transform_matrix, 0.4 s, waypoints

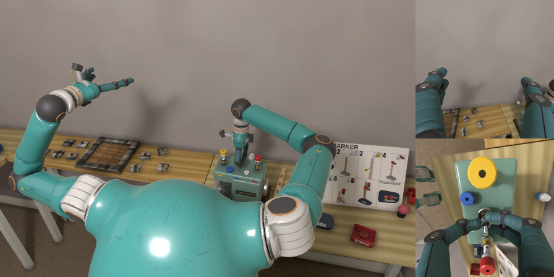R 535 -65 192, 0 -1 -100, 100 -6 0, 4, tips 0 -13 129, 12 8 130, -12 9 131. L 416 342 567, 98 -17 -7, -17 -99 -2, 126, tips 0 75 145, 12 -74 147, -12 -74 147. Base. Camera -401 -199 985, 78 22 -59, 24 -97 -4
right matrix: 0.060 0.998 -0.005 0.535 0.998 -0.060 -0.007 -0.065 -0.007 -0.004 -1.000 0.192; gripper: 0.004; thumb: 0.000 -0.013 0.129; index: 0.012 0.008 0.130; middle: -0.012 0.009 0.131
left matrix: 0.066 -0.170 0.983 0.416 -0.028 -0.985 -0.168 0.342 0.997 -0.016 -0.070 0.567; gripper: 0.126; thumb: 0.000 0.075 0.145; index: 0.012 -0.074 0.147; middle: -0.012 -0.074 0.147
base: 0.000 0.000 0.000

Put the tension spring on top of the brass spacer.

right matrix: 0.061 0.998 -0.004 0.535 0.998 -0.061 -0.007 -0.065 -0.007 -0.003 -1.000 0.187; gripper: 0.009; thumb: 0.000 -0.016 0.129; index: 0.012 0.012 0.131; middle: -0.012 0.012 0.131
